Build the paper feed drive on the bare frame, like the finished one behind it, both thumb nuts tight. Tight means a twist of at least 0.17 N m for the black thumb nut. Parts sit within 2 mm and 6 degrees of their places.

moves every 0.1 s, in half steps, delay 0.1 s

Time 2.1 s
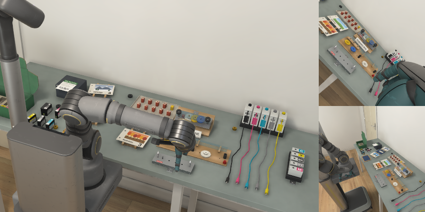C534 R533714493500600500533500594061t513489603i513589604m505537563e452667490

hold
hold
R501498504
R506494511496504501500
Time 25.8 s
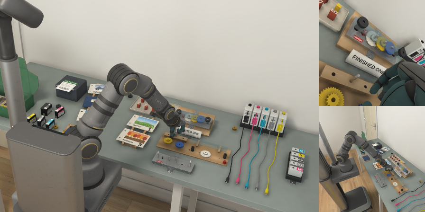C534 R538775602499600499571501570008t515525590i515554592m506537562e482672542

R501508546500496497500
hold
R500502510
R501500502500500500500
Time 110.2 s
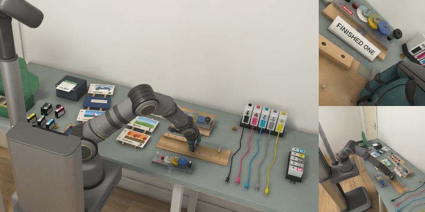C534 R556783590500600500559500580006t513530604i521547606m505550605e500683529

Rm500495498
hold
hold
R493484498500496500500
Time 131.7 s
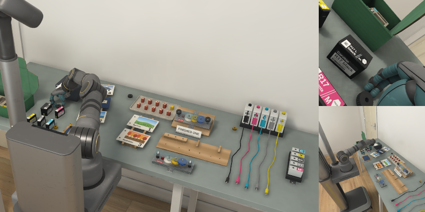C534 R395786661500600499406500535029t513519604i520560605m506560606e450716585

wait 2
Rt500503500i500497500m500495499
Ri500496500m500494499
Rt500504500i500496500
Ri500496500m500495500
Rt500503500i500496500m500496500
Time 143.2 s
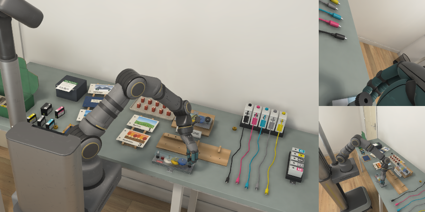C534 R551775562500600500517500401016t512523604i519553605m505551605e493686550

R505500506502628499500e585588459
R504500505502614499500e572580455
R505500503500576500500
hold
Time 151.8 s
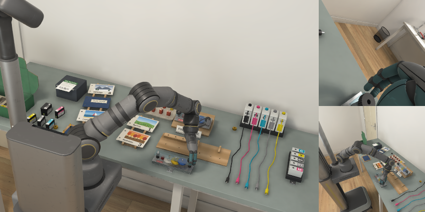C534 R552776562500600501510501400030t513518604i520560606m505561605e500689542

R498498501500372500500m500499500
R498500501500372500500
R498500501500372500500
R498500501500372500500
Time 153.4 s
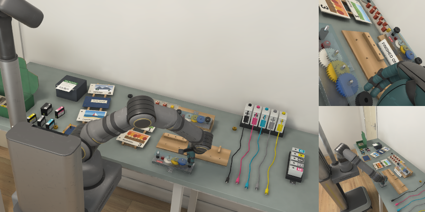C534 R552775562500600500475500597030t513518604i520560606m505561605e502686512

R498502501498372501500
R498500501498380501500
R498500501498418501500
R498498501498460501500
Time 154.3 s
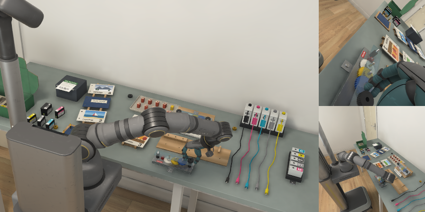C534 R552776562500600499415500552029t513518604i520560606m505561605e510700521

Rt500504500i500494500m500495500
R498500501500504500500t500504500i500494500m500495500
R500500500500504500500t500504500i500498499m500495500
R500500500500512500500t500504500m500495500
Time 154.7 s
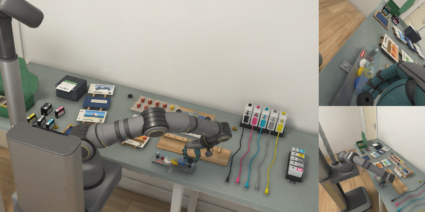C534 R552776562500600499416500554020t513522604i521555606m505555605e510699521

R500500500500546500500t500501500i499497499m500499499
R500500500500588500500t501507498i499493499m500497498
R500500500500616500500t502514496i498489498m500493497
R500500500500626500500t503519494i498488497m500491496
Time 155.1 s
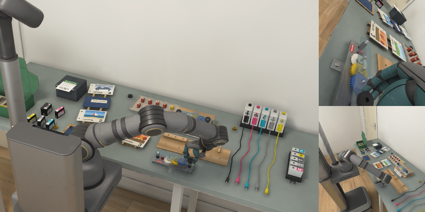C534 R552776562500600499446500584017t512523604i521553606m505553605e506691514

R500500500500628500500t503518494
R500500500500630500500t504519494i498488496m500492497
R498500501500630500500
R498500501500628500500
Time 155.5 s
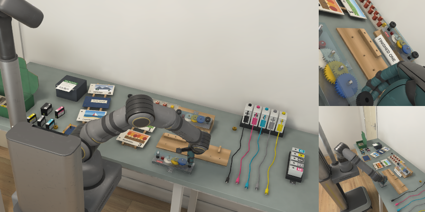C534 R552776562499600500523500597016t511523604i521552606m505552605e495679511

R498500501500628500500
R498500501500628500500
R498500501500628500500
R501500502499628498500e466478594
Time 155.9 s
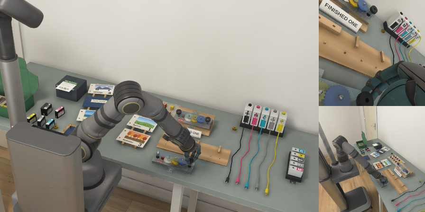C534 R552776562499600501586501551016t511524604i521552606m506552605e487671519

R503498503499628498500
R500500503499628498500
R500500503498628501500
R500500503498628501500
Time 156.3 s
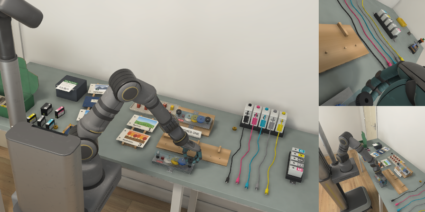C534 R552776562500600501597500474016t512523604i521552606m506551605e485671531

R501500504498628501500
R501500504500628500500t505520493
R501500504500628500500
R501500504500628500500
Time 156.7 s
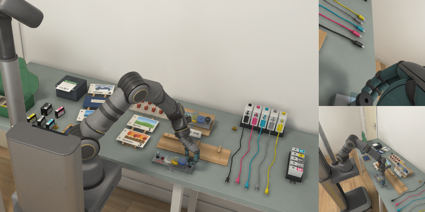C534 R551776562500600501549501413016t512523604i521552606m506551605e493680539

R504500505500628500500
R504500505500628500500
R504500505500628500500
R504500505500620500500e549580494
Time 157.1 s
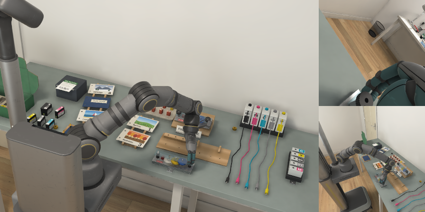C534 R551776562500600500472500404016t512523604i521552606m506551605e502693544

R504500502500582500500
R506500501500542500500
hold
hold
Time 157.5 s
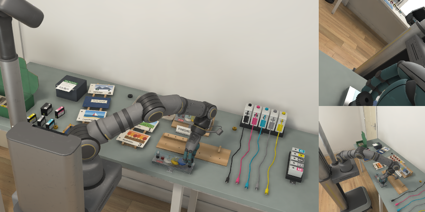C534 R551776562500600500439500421016t512524604i521552606m506552605e506700543

hold
R506500501502498499500t504515496i498492498m499495498
R506500501502496499500t501505499i499497499m500498499
R506500501502494499500t500499500i500501500m500501500
R506500501500488497500t500499500i500501500
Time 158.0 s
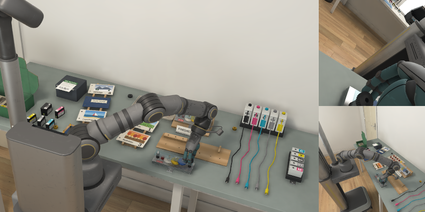C534 R551776562500600500440500420018t512522604i521553606m505553605e506700543

R506500501500452497500t500498500i500502500m500502500
R506500501502412499500t500498500i500502500m500502500
R504500502500382500500t501495500i500507500m500506500
R504500502500372500500t501496500i500506499m500506499
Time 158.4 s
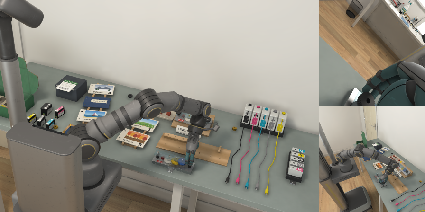C534 R552776562500600500479500402024t512520604i521557606m505556606e503693542

R501500502500370500500t501498500i499504499
R498498501500372500500m500502500
R498498501500372500500t500501500
R498500501500372500500
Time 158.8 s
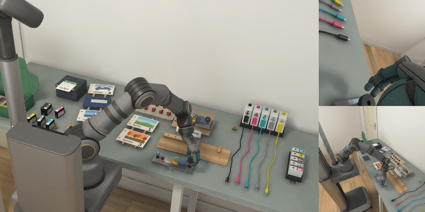C534 R553776562500600500556500417030t513518604i520560605m505561605e494680537

R498500501500372500500
R497500500500372500500e457456450
R498500501500372500500
R498500501500372500500
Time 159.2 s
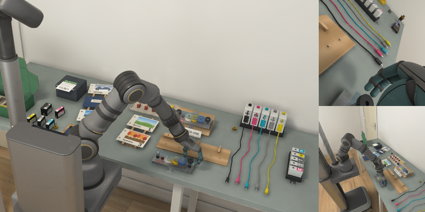C534 R552776562500600500599500483030t513518604i520560605m505561605e486671529

R498500501501372502500
R497500500501374502500
R499502498500374503500
R502500499501374502500e541534426
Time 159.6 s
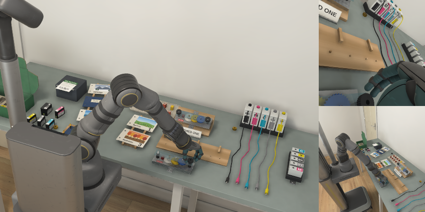C534 R552776563500600500587500550030t513518604i520560605m505561605e486670522

R504498499501372502500
R504498499503372500500
R504500499503372500500
R503500497501372502500
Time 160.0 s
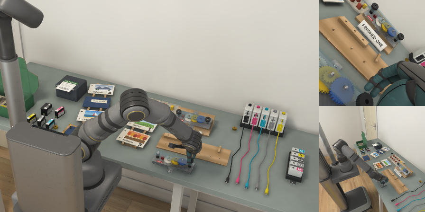C534 R552776563500600500515500599030t513518604i520560605m505561605e496680511

R502500499500372500500
R500500500498372501500
R498500501498374501500
R498500501498380501500
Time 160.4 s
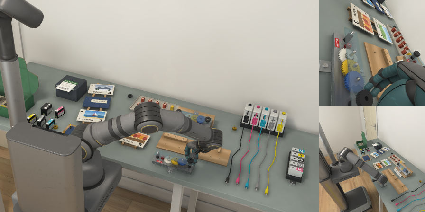C534 R552776562501600500447501585030t513518604i520560605m505561605e504690513

R498500501500418503500
R498500501500460503500
R498498501500488500500
hold
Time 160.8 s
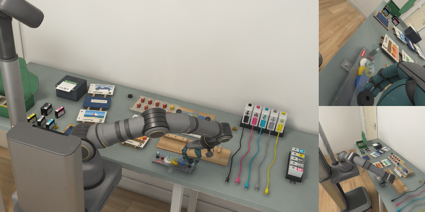C534 R552776562500600500415500552030t513518604i520560605m505561605e510700521

hold
R498500501500502500500t500503500i500498500m500497500
R498500501500504500500t500505500i500496500m500495500
Rm500495500
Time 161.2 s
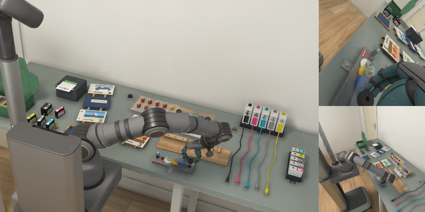C534 R552776562500600500415500553026t513520604i520559605m505558605e510700521

R498498501500504500500t500504500i500496500m500495500
R498498501500504500500t500504500i500496500m500495500
R498498501500512500500t500501500i500496500m500495500
R498500501500548500500i500501500m500499500
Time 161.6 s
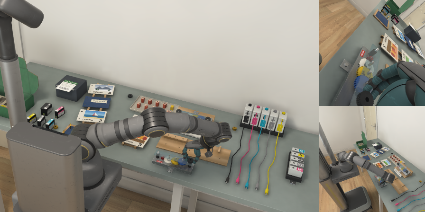C534 R552776562500600500417500555019t513523605i520555605m505554606e510699520

R498500501500588500500t501508498i500498499m500497498
R499500498500616500500t502516495i499495498m500494497
R499498498500626500500t503520493i499492497m500492496
R497498500501628502500
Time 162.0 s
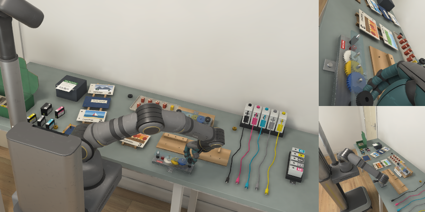C534 R552776562500600499464501593017t512524604i520555605m506553605e503688513

R497498503501630502500i499492498m499492497
R497498503501630502500t504518494
R497498503500630500500
R497498503500628500500
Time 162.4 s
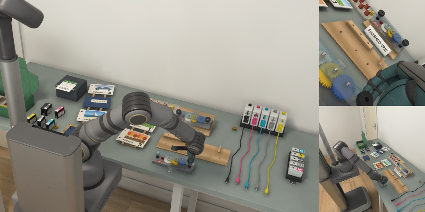C534 R552776562499600500542500591016t511524604i520554605m505552605e493676511

R497498503500628500500
R498500504500628500500
R501498504500630500500e466476594
R501498504499630498500
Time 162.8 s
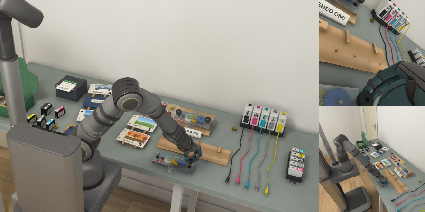C534 R552776562499600501590500543016t511524604i520554605m505552605e487671518

R501498504499630498500
R500498503498628501500t506519494
R501498504498628501500
R501500504498630501500
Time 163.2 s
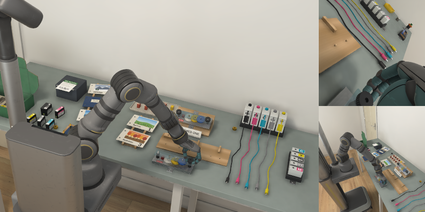C534 R552776562500600501594500465016t512523604i520553605m505552605e486671531

R501500504500630500500
R501498504500630500500
R501498504500628500500t505520493
R504500505498628501500
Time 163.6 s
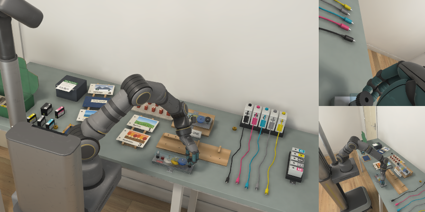C534 R551776562500600501531501405016t512523604i520553605m505552605e496683541

R504500505500628500500
R504500502500630500500
R504500502500622500500e546578496
R503500500500584500500
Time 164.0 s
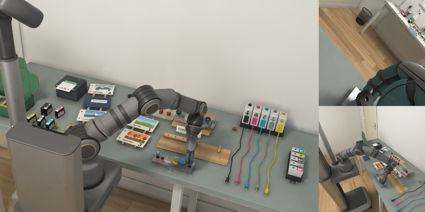C534 R551776563501600500463501407016t513524604i520554605m505552605e502693544

R504498499500542500500
hold
hold
hold
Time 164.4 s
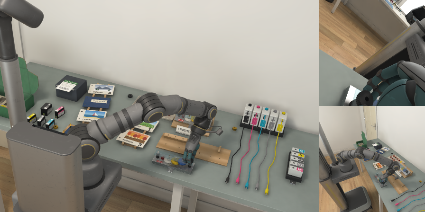C534 R551776563500600500439500421016t513525604i520554605m505552605e506700543

R500500500500500500500
hold
hold
hold
R500500500
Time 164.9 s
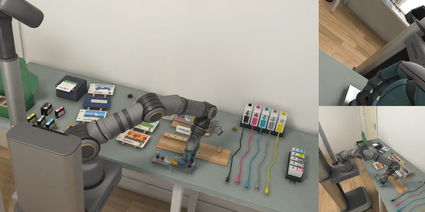C534 R551776563500600500439500421016t513524604i520554605m505552605e506700543

hold
Rt502518494i499491497
hold
Rm500494497
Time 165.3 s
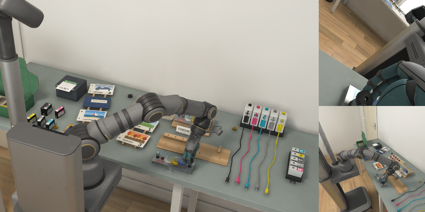C534 R551776563500600500439500421016t514524604i520554605m505552605e506700543

R502498499t501509498i499496499m500497499
R504498499500498500500t501500500i500501500m500501500
R506498498500496500500t500499500
Rt500499500i500502500m500502500
R504498499500468497500t501498500i500502500m500502500
R503498500500428497500t501497500i500504500m500503500
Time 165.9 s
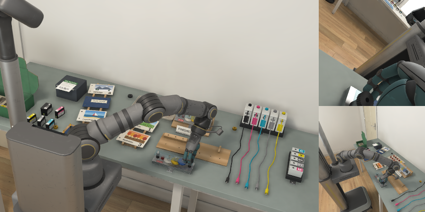C534 R552776562500600500443500417021t513522604i520556605m505555605e506700543

R501498502500392500500t501496499i500503500m500504499
R500498500500376500500t500498499
R500500500500372500500t500499500
R498498501500370500500m500502500
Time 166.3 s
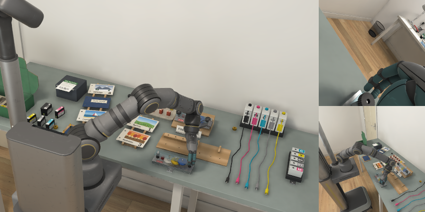C534 R552776562501600501511501401027t514519604i520559605m505558604e499687541

R498498501500372500500t499500501m501502501
R498498501500372500500i500501500
R498500501500372500500
R498500501500372500500
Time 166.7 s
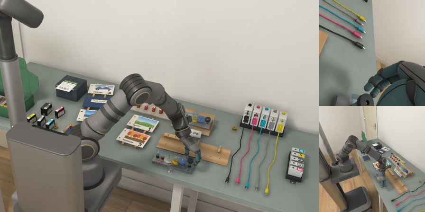C534 R552776562500600501579500439029t513519605i520560605m505560605e490675534

R498500501500372500500
R498500501500372500500
R498500501500372500500
R497502500501372502500
